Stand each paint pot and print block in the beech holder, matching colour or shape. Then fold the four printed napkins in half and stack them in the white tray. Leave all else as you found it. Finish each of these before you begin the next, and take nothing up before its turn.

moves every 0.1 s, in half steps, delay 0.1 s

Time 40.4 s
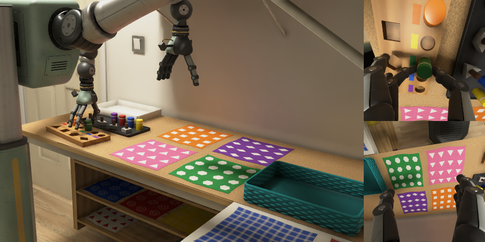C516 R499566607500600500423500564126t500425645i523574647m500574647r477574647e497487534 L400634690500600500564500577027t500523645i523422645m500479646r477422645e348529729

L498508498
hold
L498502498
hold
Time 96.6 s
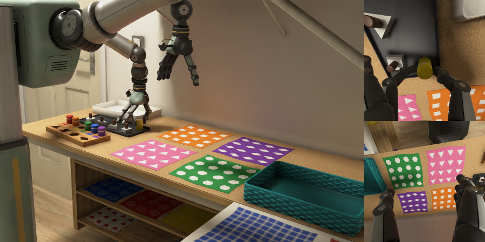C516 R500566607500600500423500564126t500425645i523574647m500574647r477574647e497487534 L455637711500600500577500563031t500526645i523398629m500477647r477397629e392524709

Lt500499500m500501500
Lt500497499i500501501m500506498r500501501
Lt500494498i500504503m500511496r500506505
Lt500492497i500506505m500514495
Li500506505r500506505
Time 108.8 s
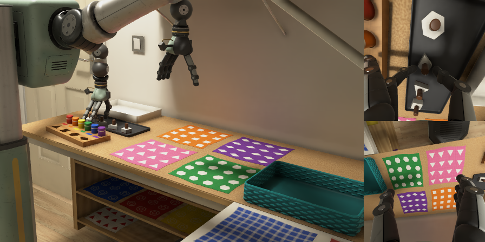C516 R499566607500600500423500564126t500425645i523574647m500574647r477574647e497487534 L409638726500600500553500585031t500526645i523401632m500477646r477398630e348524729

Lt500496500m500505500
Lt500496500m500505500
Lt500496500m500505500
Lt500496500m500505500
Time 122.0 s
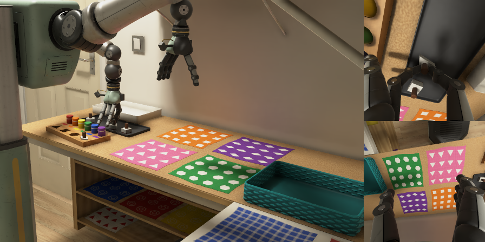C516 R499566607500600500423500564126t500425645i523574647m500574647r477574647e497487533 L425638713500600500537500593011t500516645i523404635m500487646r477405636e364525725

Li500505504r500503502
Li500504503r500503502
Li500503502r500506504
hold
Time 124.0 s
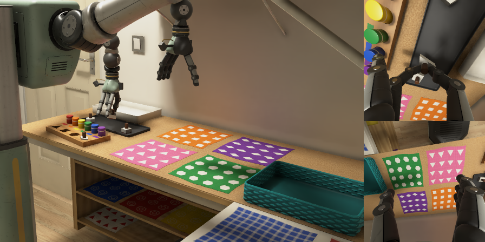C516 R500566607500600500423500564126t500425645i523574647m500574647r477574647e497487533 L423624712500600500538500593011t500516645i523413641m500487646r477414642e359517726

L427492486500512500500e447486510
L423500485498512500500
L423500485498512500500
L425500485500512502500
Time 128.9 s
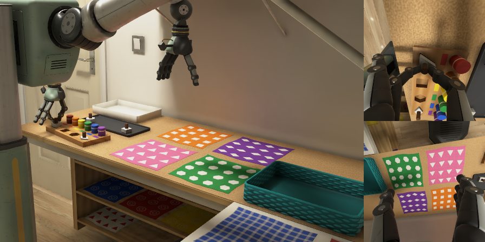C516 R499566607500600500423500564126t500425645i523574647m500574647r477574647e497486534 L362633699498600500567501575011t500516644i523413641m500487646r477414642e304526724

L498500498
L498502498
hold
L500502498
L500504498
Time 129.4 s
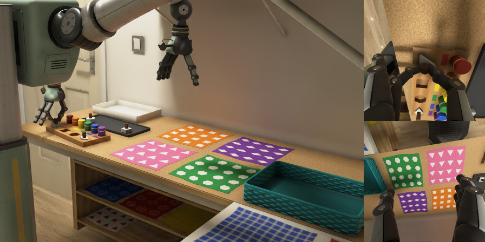C516 R499566607500600500423500564126t500425645i523574647m500574647r477574647e497486534 L361634699498600500567501575011t500516644i523413641m500487646r477414642e304526724

L498506498
L498506498
L500506498e502514498
L500508498e500516498
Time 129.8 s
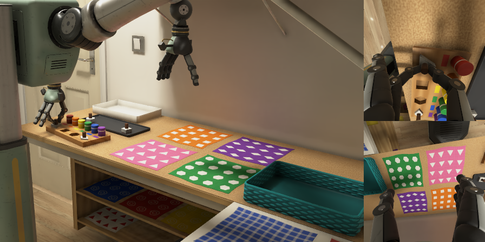C516 R499566607500600500423500564126t500425645i523574647m500574647r477574647e497486534 L362635699498600500567501574011t500516644i523413641m500487646r477414642e304526724

L498508498e500512498
L498506500
hold
hold
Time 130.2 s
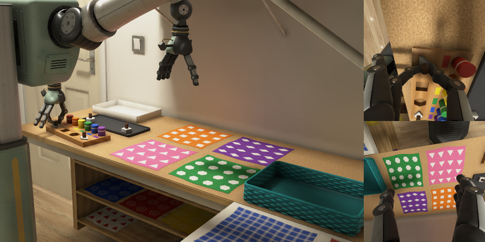C516 R499566607500600500423500564126t500425645i523574647m500574647r477574647e497486534 L362637699498600500567501574011t500516644i523413641m500487646r477414642e303529724

Lt500494498m500509497
Lt500498499m500503499
Lt500501500i500499500m500499500
hold
Lt500501500
Lt500501500m500499500
Lt500503500i500501501m500497500
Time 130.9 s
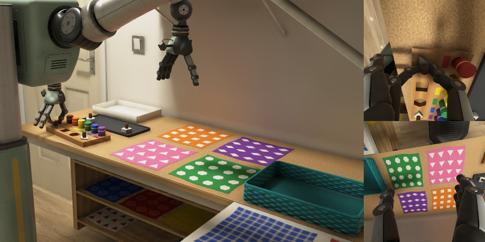C516 R499566607500600500423500564126t500425645i523574647m500574647r477574647e497486534 L361637699498600500567501574014t500517645i523413641m500485646r477414642e303529724

Lt500508500i500495497m500492500r500495496
Lt500510500i500491493m500490500r500491494
Li500490492m500491500r500490493
Lr500490492
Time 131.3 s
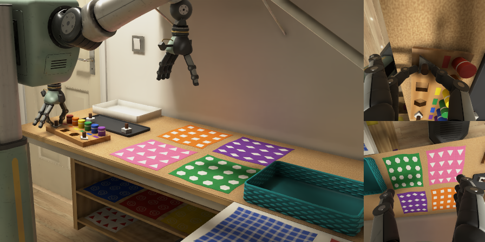C516 R499566607500600500423500564126t500425645i523574647m500574647r477574647e497486534 L361637699498600500567501574030t500525645i523408638m500477647r477408638e303529724

hold
Li500495496
Lr500497497
Li500495496
hold
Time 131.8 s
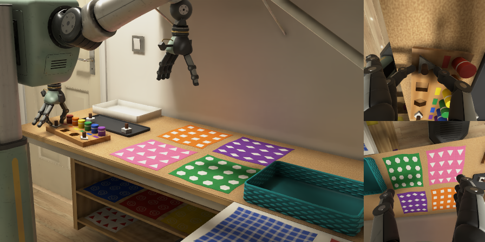C516 R499566607500600500423500564126t500425645i523574647m500574647r477574647e497486534 L361637699498600500567501574037t500528645i523405635m500474647r477405636e303529724

hold
Li500496497r500495496
Li500496497
Li500496496
Li500497497r500496497
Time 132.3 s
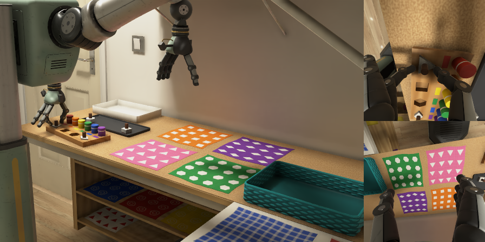C516 R499566607500600500423500564126t500425645i523574647m500574647r477574647e497486534 L361637699498600500567501574037t500528645i523400632m500474647r477403634e303529724

Re496506503 L500496498i500496497r500496496e500508500
L498482498r500496496
L498464500i500497497
L505450507500504500500i500499499
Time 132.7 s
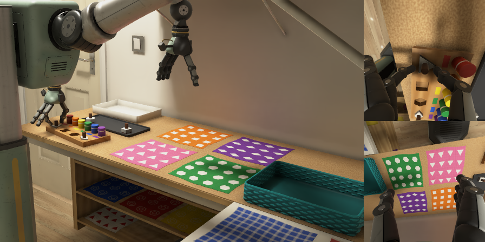C516 R499566607500600500423500564126t500425645i523574647m500574647r477574647e496487534 L361635699498600500567501574037t500528645i523398630m500474647r477399631e302530723

L512446516500508502500
L527464532500514500500
L539486549500520500500
L544498556500522500500
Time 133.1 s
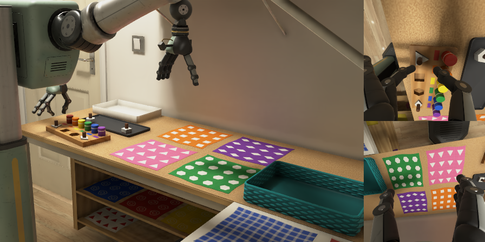C516 R499566607500600500423500564126t500425645i523574647m500574647r477574647e496487534 L365625703499600500571501570037t500528645i523397629m500474647r477398629e302525723

L544498556500522500500e536490513
L544498556500522498500e538490511
L544498554500522498500e536492511
L544498554502522498500e542494510
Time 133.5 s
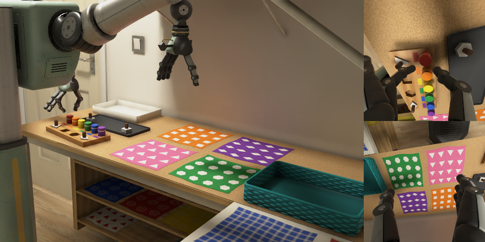C516 R499566607500600500423500564126t500425645i523574647m500574647r477574647e496488534 L375625716499600500582501557037t500528645i523397629m500474647r477398629e310523726

L544500556502522500500e544492512
L544500556500520500500
L544502554500520498500
L540512551500520498500
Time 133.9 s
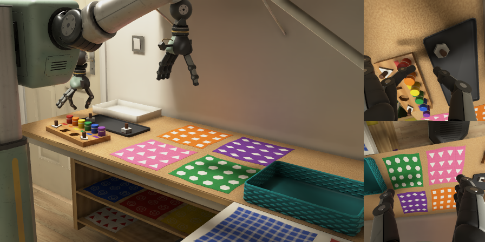C516 R499566607500600500423500564126t500425645i523574647m500574647r477574647e497487534 L385625729499600500590501543037t500528645i523397629m500474647r477398629e319522728

L533524544502518500500
L518538524502510500500
L507548507
L498542500
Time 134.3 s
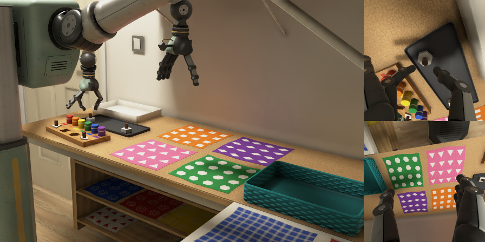C516 R499566607500600500423500564126t500425645i523574647m500574647r477574647e497487534 L392631738499600500595501531037t500528645i523397629m500474647r477398629e328524730

L498528498
L498514498
hold
hold
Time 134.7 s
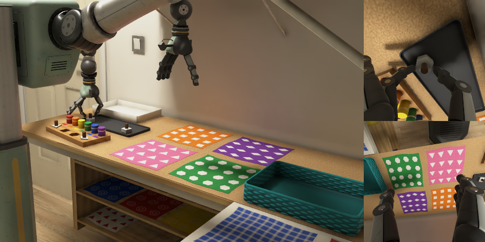C516 R499566607500600500423500564126t500425645i523574647m500574647r477574647e497487533 L392638738500600500595500531037t500528645i523397629m500474647r477398629e329528730

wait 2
Lt500499500m500502500
L496498501t500495500m500505500
hold
Lm500505500
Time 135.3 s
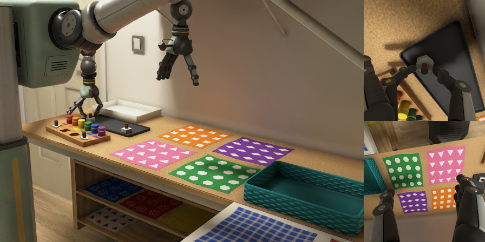C516 R499566607500600500423500564126t500425645i523574647m500574647r477574647e497487534 L392638739500600500595500532032t500526645i523397629m500476647r477398629e329528730

Lt500496500m500505500
Lt500496500m500505500
Lt500496500m500505500
Lt500496500m500505500
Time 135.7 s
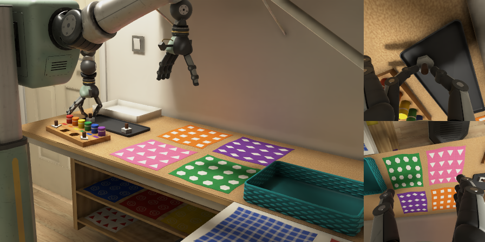C516 R499566607500600500423500564126t500425645i523574647m500574647r477574647e497487534 L392638739500600500595500532022t500521645i523397629m500482647r477398629e329528730

Lt500496500m500505500
Lt500496500m500505500
Lt500496500m500505500
Lt500499500m500503499
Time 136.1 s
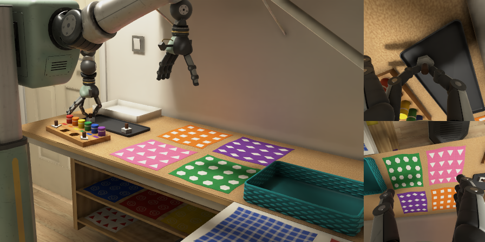C516 R499566607500600500423500564126t500425645i523574647m500574647r477574647e497487534 L392638739500600500595500532013t500517645i523397629m500487647r477398629e329528730

Lt500496499i500503502m500507497r500503502
Lt500493497i500506505m500512494r500505504
Li500506505m500513494r500506505
Lt500491497i500506505m500513495r500506505
Li500506505r500506505
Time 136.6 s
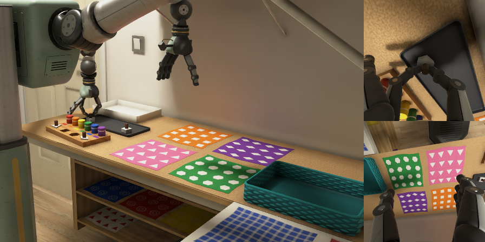C516 R499566607500600500423500564126t500425645i523574647m500574647r477574647e497487534 L392638739500600500595500531011t500517645i523402633m500488646r477402632e329528730

Li500507505r500507505
L498496498i500507504r500507504
L498480498i500507504r500507504
L500462500i500507504r500507504
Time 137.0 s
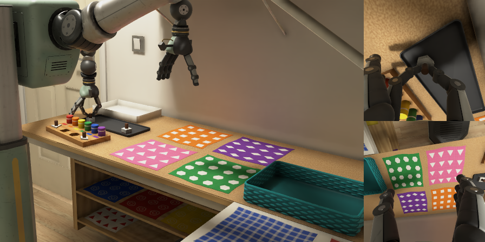C516 R499566607500600500423500564126t500425645i523574647m500574647r477574647e497487534 L392638738500600500595500531011t500516645i523410639m500488646r477410638e329528730

L500442500i500507504r500506503e492466501
L497432494i500507504r500506503
L496442474500494500500r500505503
L495460452500486500500
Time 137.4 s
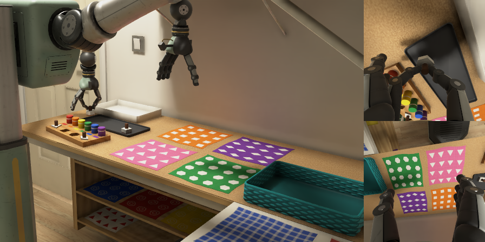C516 R499566607500600500423500564126t500425645i523574647m500574647r477574647e497487534 L392626738500600500595500532011t500516645i523418643m500488646r477418642e326522729

L495478436500482500500i500502501r500504502
L496492428500480500500
L493500424500478500500
L495500424500478500500
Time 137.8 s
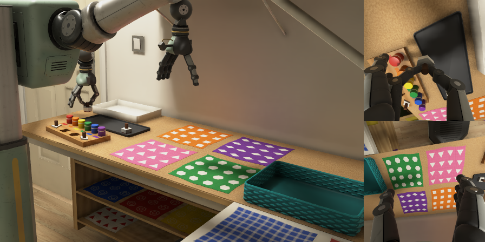C516 R499566607500600500423500564126t500425645i523574647m500574647r477574647e497487534 L391621725500600501590500543011t500516645i523421645m500488646r477422645e324520729

L495498424500478500500
L495498424498478500500e519500503
L495500424498478500500e531492502
L495500424500478500500e537484503
